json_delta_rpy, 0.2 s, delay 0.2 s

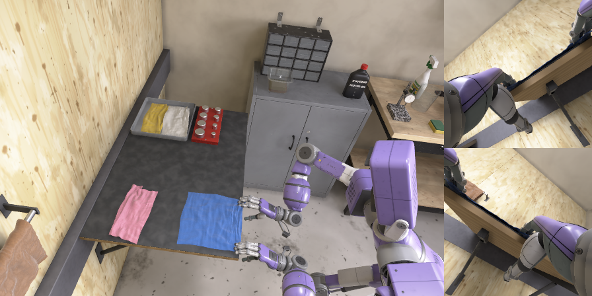R 567 -180 861, 92 1 -39, 39 0 92, 90, tips 15 -5 124, 21 100 125, 4 100 125, -13 100 122. L 568 15 862, 92 0 -40, -40 0 -92, 90, tips 15 5 124, 21 -99 125, 4 -100 125, -12 -100 122. Base. Camera 683 625 1980, 1 -73 -69, -99 -10 9

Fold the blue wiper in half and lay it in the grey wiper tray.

{"right": {"position": {"x": -3.7, "y": 0.0, "z": -1.2}, "rotation": {"roll": 0.1, "pitch": -0.8, "yaw": 0.0}, "grip": 0.78}, "left": {"position": {"x": -3.9, "y": 0.7, "z": 0.4}, "rotation": {"roll": 0.0, "pitch": -0.4, "yaw": 0.0}, "grip": 0.78}}
